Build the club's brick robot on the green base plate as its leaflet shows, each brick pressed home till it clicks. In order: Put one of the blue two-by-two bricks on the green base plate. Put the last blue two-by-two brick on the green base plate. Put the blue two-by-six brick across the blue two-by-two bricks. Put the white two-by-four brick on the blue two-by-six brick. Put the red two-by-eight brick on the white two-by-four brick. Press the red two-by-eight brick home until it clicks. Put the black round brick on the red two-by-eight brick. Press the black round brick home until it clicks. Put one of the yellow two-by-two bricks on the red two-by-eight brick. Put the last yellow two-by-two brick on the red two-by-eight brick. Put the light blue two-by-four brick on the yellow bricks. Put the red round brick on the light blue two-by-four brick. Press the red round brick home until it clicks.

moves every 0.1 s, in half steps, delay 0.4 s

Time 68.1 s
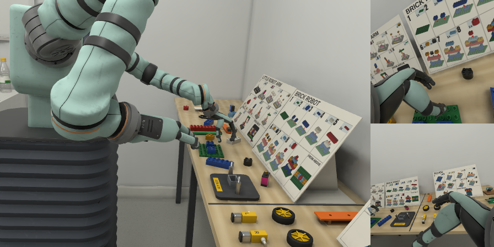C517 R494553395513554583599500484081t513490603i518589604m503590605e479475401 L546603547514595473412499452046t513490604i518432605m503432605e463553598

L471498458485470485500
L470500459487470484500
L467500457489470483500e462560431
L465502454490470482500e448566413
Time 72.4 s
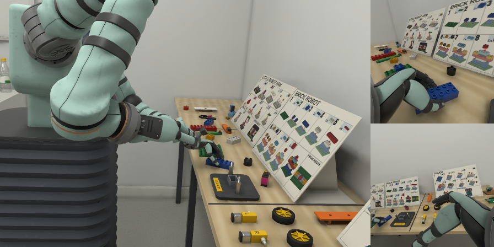C517 R494553395513554583599500484081t513490603i518589604m503590605e479475401 L537615521562574473461500408028t513482604i518441606m504441605e450579565

L483410522500512500500e479510522
L481402527500514500500t500492499i499504499e470514512
L480404530500514500500t500491498i499505498e479508511
L486428523499510498500m500503499
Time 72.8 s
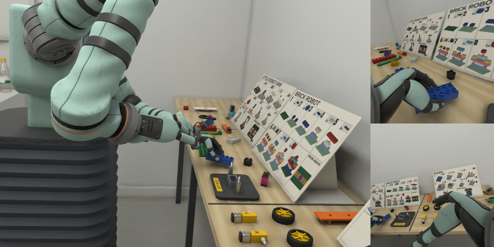C517 R494553395513554583599500484081t513490603i518589604m503590605e479475401 L537611521562574473460500408028t513482604i518441606m504441605e450580566

L494466511t501490498i500507498m500504499
Lt501492499i500506499
Lt500493499i500505500m500503500
hold
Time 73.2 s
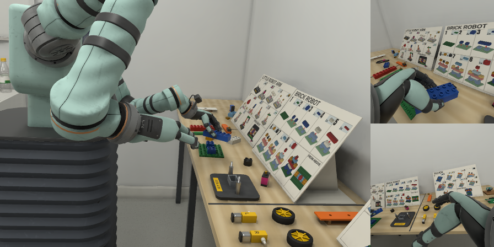C517 R494553395513554583599500484081t513490603i518589604m503590605e479475401 L533591527559574467451500413028t513482604i517441605m504441605e445582570

B500502498
Li500505499 B499507493
B497514487
L496496506500500500500 B496522480
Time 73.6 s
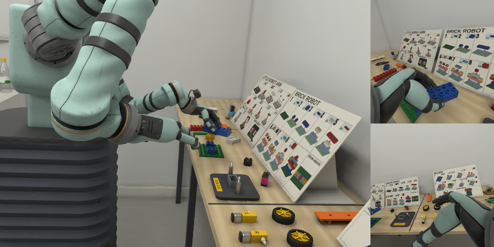C517 R494553395513554583599500484081t513490603i518589604m503590605e480475401 L533587528558573466449500414028t513482604i518442605m504441605e444582571

B495529473
B494536466
B493543460
L499498503 B493549455
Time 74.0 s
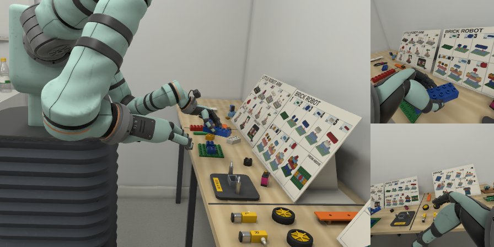C517 R491554396515553583598500482081t513490603i518589604m503590605e477474403 L533587527558574465448500415027t513482604i518442606m504441606e445582573

B492554451
B491559446
B491562443
B492565440
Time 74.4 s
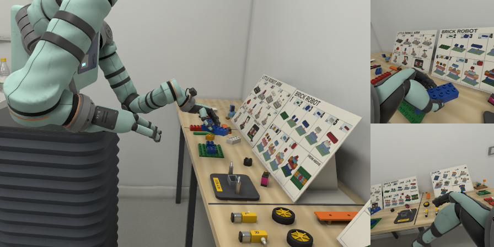C517 R476553404523554581596500472081t513490603i518589604m503590605e463474412 L531586530554574459439500421027t513482604i518442606m504441606e449582584

B491567438
B491569437
B491570436
B491569436
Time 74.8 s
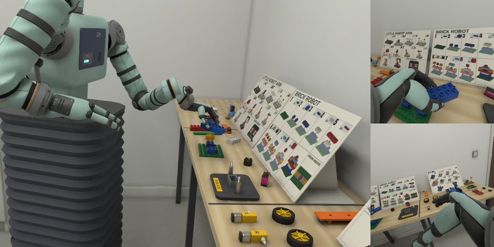C517 R452553422538554575589500455081t513490603i518589604m503590605e444474430 L530586536545574450425500433027t513482604i518442606m504441606e458582602

B491567438
B491565441
B491562443
B492558446
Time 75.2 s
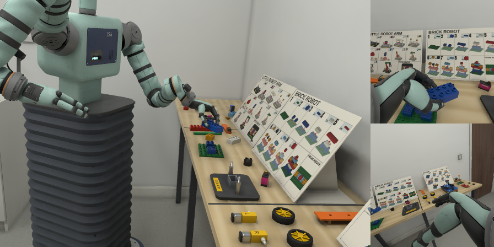C517 R432553445552554566578500438081t513490603i518589604m503590605e424475454 L530587541534574442414500449027t513482604i518442606m504441606e472582620

B493553451
B493548456
B493542461
B494535467
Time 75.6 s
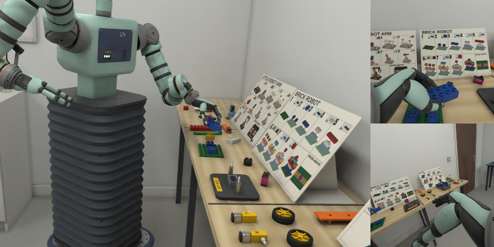C517 R416553470563554556566500425081t513490603i518589604m503590605e411475480 L531587547523574436406500466027t513482604i518442606m504441606e488582634

B496529474
B497522481
B497514487
hold
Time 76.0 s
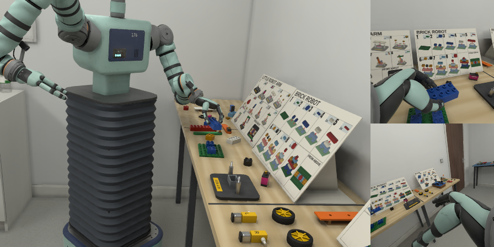C517 R409553489570554547555500417081t513490603i518589604m503590605e404475501 L533587550514573434402500479027t513482604i518442606m504441606e502582643

hold
hold
hold
hold
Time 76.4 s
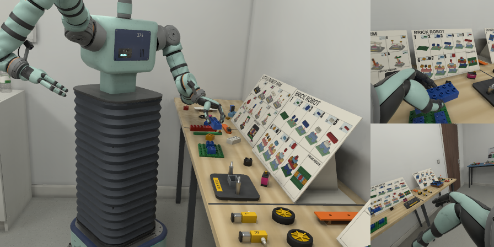C517 R407553497572554543551500414081t513490603i518589604m503590605e402475511 L534587552511573433401500484027t513482604i518442606m504441606e509582646

hold
hold
hold
Lt502493499
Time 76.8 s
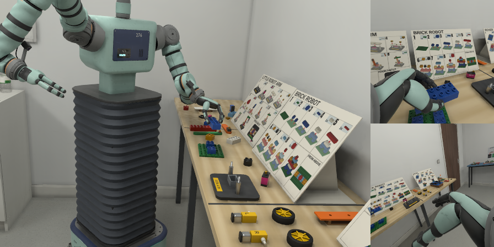C517 R406554496573554543551500414081t513490603i518589604m503590605e402475511 L533587551511574433401500484027t513482604i518442606m504441606e509582647

hold
L500498504
L501518513500508500500
L502544521500516500500
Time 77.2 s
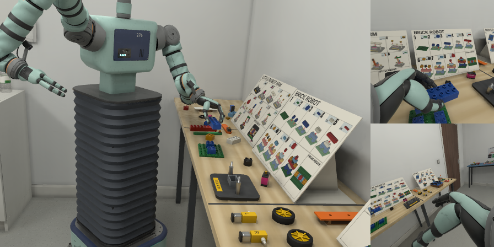C517 R406553497572554543551500414081t513490603i518589604m503590605e402475511 L533587551511574433401500484027t513482604i518442606m504441606e509582647

L502560525498518501500e532492556
L502566525498518501500t499492498e533488553
L503558516500512500500t499490498i500506498m500503499e520492533
L500540506
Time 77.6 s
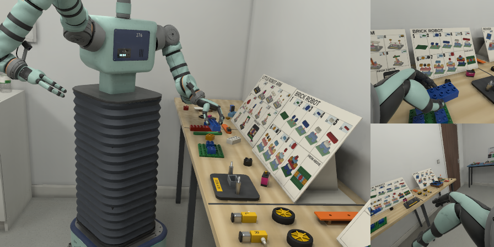C517 R406553496573554543551500414081t513490603i518589604m503590605e402475511 L533590553508574433401500488028t514482605i518442606m504442606e510582649

L499520503t500491499
Lt501493499i500504499
L499498503
hold
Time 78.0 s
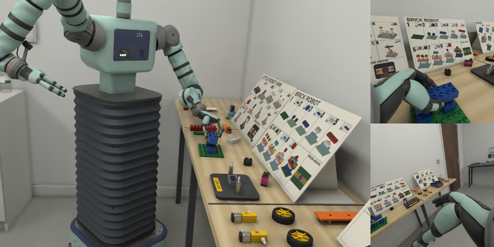C517 R406553497572554543551500414081t513490603i518589604m503590605e402475511 L533604556502573432400501498027t513482604i518442605m504442606e516580659

Lm500502499
hold
hold
hold
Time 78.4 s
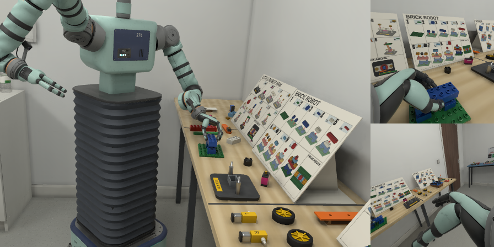C517 R406553496573554543551500414081t513490603i518589604m503590605e402475511 L533606556502573432400500498028t513482605i518442605m504442605e516580660

hold
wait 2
L502496504
hold
L501498502
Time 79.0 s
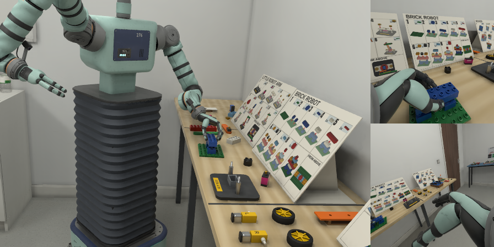C517 R406553497572554543551500414081t513490603i518589604m503590605e402475511 L533605556501573432400500498028t513482605i518442605m503442605e516580660

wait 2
L500502504500504500500
L498508505
L498510505500502500500
L497508503
L499504503
hold
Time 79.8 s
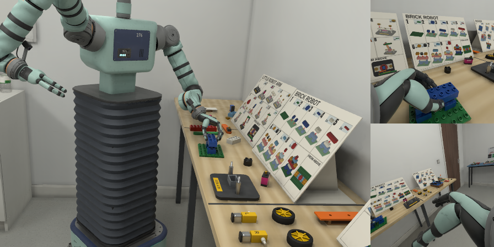C517 R406553496573554543551500414081t513490603i518589604m503590605e402475511 L533606556501574432400500500028t513482605i518442605m503441605e516580660

hold
Lt500492498i500505499m500503499
Lt500491498i500506499
Lt500490498m500504499
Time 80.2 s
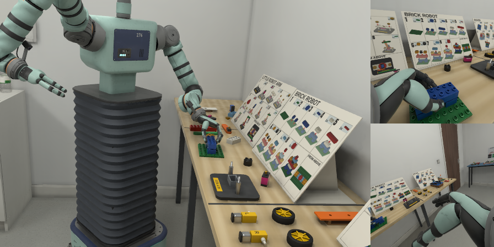C517 R406553497572554543551500414081t513490603i518589604m503590605e402475511 L533608557500574432400500500028t513482605i518442605m503441605e516580661

Lt500491499m500503500
Lm500503499
Lt500492499i499505499m500503499
L501500502t500497500i500502500m500501500
Lt500501500i500499500m500499500
Lt500501500i500499500
Lt500502500i500498500m500498500
Lt500502500i500497500m500497500
Lt500505500i500494500m500494500
hold
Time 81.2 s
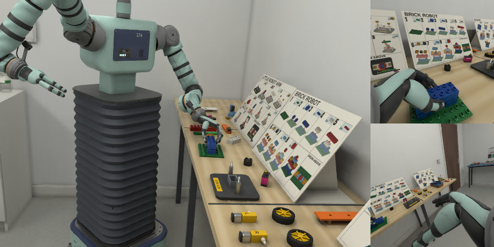C517 R406553497573554543551500414081t513490603i518589604m503590605e402475511 L533608557500574432400500500029t514483605i518441605m503441605e516580661

Lt499502500
hold
L499494503
L499484503
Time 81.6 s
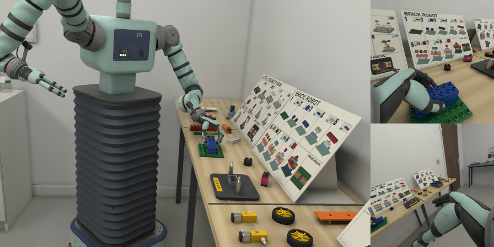C517 R406553496572554543551500414081t513490603i518589604m503590605e402475511 L533608557500574432400500500037t513486605i518437605m503437605e516580661

L501472502
L501468502e510494498
L499468503t500496500i499503500m500503500
L497480497t500493500i499505500m500505500
L494492492i500505500m500505500
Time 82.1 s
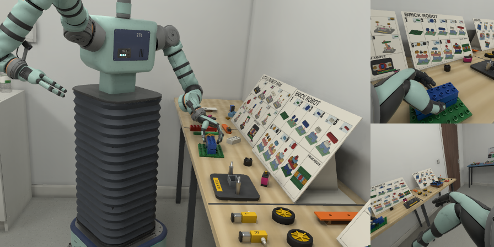C517 R406553497572554543551500414081t513490603i518589604m503590605e402475511 L533608557500574432400500500040t513487605i518434605m503434605e516580661

Lt500494500i500505500m500505500
Lt500495500i500505500m500505500
L501498502t500495500i500505500m500505500
Lt500495500i500506500m500505500
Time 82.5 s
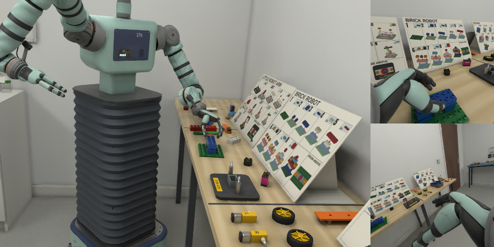C517 R406553497572554543551500414081t513490603i518589604m503590605e402475511 L532602557500574432400500500037t513486605i518435605m503436605e517580660

Lt500495500i500506500m500505500
Lt500494500i500506500m500505500
Lt500494500i500506500m500505500
Lt500494500i500506500m500505500
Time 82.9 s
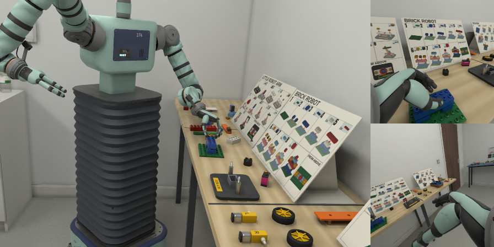C517 R406553496573554543551500414081t513490603i518589604m503590605e402475511 L532602555500574432400500500023t513478605i518443605m503443605e516580659

L499502503t500494500i500506500m500505500
L501510502t500494500i500506500m500505500
L501514502t500494500i500506500m500506500
L501514502t500496499m500505500
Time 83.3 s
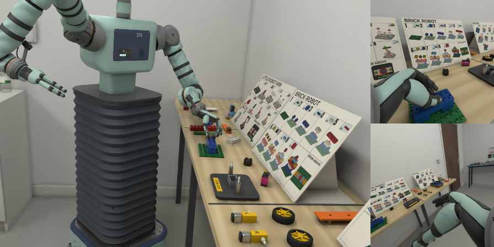C517 R406553497572554543551500414081t513490603i518589604m503590605e402475511 L532602555500574432400500500010t513472605i518449606m504448605e516580659

L501516502t501488496i499510497m500503499
L502520499t501489496i499507498
L504522498t502481492i499511495m500503499
L504524498t504469482i498521488m500508496
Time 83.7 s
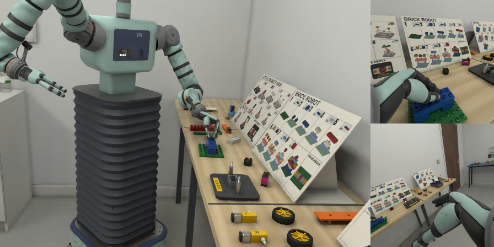C517 R406553497573554543551500414081t513490603i518589604m503590605e402475511 L532603555500573432400501500000t513466605i518455606m504455605e516580659

L500524500i497521489
L494520500t503480490i497513493m500502500
Lt508464474i497524484m501508497
L497522503
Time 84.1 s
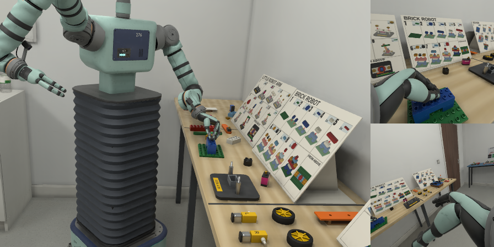C517 R406553497573554543551500414081t513490603i518589604m503590605e402475511 L532605555500573432400501500000t514463605i518457606m504459603e516580659

L500520504
hold
hold
L503522503
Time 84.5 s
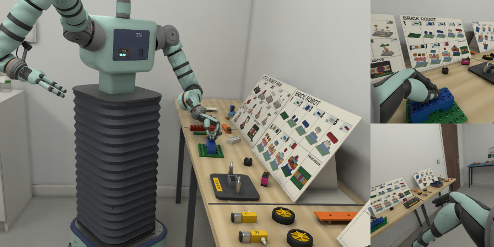C517 R406553497573554543551500414081t513490603i518589604m503590605e402475511 L532605554501573432400501501000t512460603i518461604m504461601e516580658

L503524503
L501524502
L496524502
L499524503
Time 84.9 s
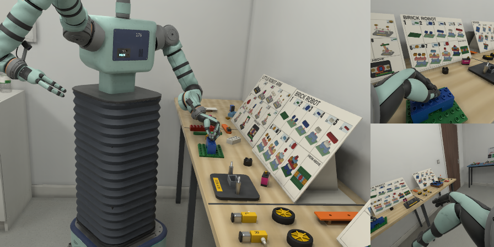C517 R406553497573554543551500414081t513490603i518589604m503590605e402475511 L532605554500573432400501500000t512460603i518463604m504461601e516580658

L501524502
Le507498501
hold
hold
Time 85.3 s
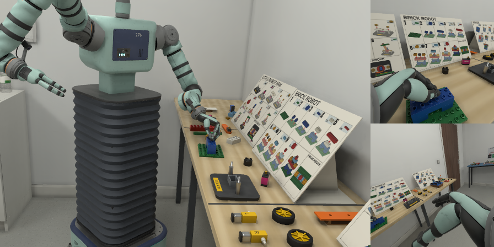C517 R406553497573554543551500414081t513490603i518589604m503590605e402475511 L532605554501573432400501500000t512460603i518463604m504461600e516580658

hold
L501506502
L501488502
L501476502
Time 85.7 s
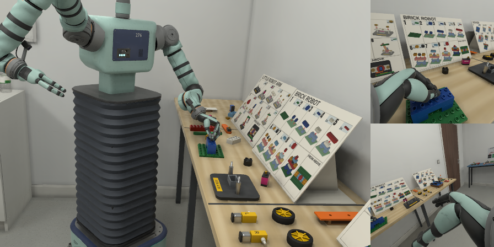C517 R406553497573554543551500414081t513490603i518589604m503590605e402475511 L532605554500573432400501500000t512460603i518463604m504461600e517580658

L499470503i497522485
L498478505
hold
L499498503
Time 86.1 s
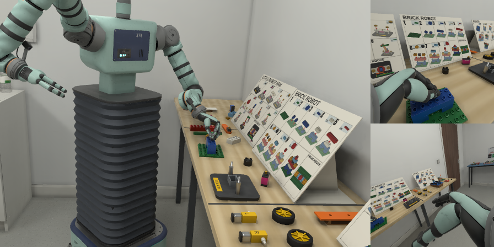C517 R406553496572554543551500414081t513490603i518589604m503590605e402475511 L532605554500574433400500500000t511460603i518463604m504461601e517580658

hold
hold
Lt506469480i498518489m500507498
L499482503500502500500t504474483i499514492m499503499
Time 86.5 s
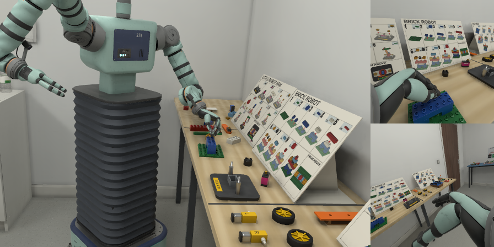C517 R406553497573554543551500414081t513490603i518589604m503590605e402475511 L532600554500574432400501500000t511460603i518463603m504461601e517580658

L499452503500504500500t501496495i502496500m499490503e511492495
L505426507500508500500t499522500i504475503m498475504e523484497
L509406511498514501500t500531501i504470504m499472505e532478499
L516398522498520501500t499531502i503476502m499478503e545470509
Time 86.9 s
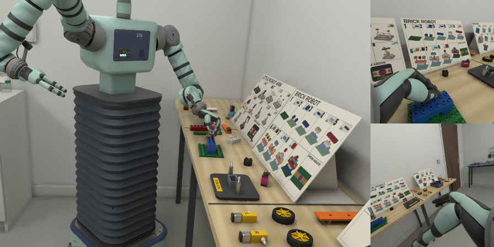C517 R406553496572554543551500414081t513490603i518589604m503590605e402475511 L533601554500574432400500500000t512460603i518463604m504461601e516580658

L525400533500522500500t500518500i500486499m500489500e553460523
L538414549500524500500t501507500i498494499e558452545
L549432566500526500500i497497499e559442577
L557456578501528502500m501500500
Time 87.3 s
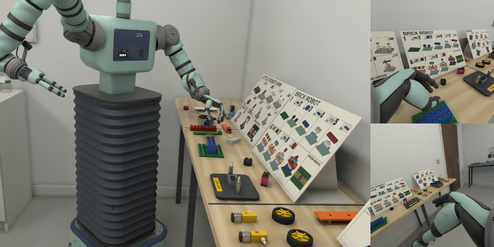C517 R406553496573554543551500414081t513490603i518589604m503590605e402475511 L533586555495573432400500507017t511473603i521444607m502441605e521577657

L562476585501528502500
L562500587498528501500
L559524584498528501500t501500501
L553546573500528500500t501499501i499501500
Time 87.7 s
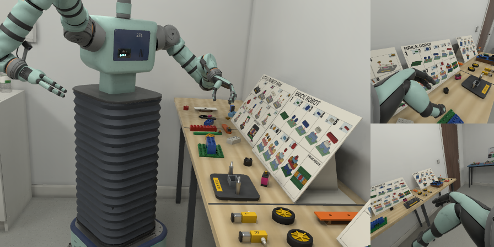C517 R406553496573554543551500414081t513490603i518589604m503590605e402475511 L542566567481574435404500528047t511491604i519431606m502431606e533567668

L544568559500526500500
L534584544500524500500e486496528
L521596530500524500500e486518504
L511598517500522500500e488532488
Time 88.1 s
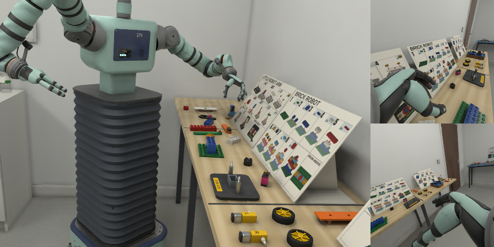C517 R406553497573554543551500414081t513490603i518589604m503590605e402475511 L555569586467573440412500548047t512491604i519431606m503431606e536553693

L505590507500520500500e487542475
L499572503499516498500e487540475
L498550501499510498500e490528480
L498528501e494518485
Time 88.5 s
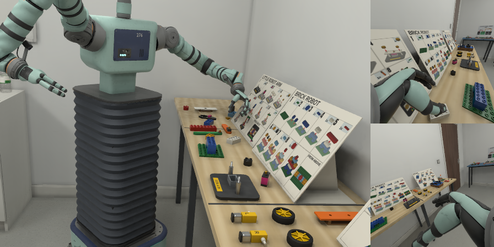C517 R406553497572554543551500414081t513490603i518589604m503590605e402475511 L561589595456573447423500563046t512490605i518431606m503431606e533551701

L498510501502502499500
hold
hold
hold
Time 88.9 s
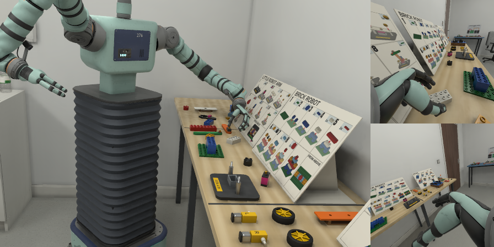C517 R406553497572554543551500414081t513490603i518589604m503590605e402475511 L562603595451572451429500571046t512490605i518431606m503431606e531559696

hold
L503516481
L508536462499500498500
L502538469
L494534485
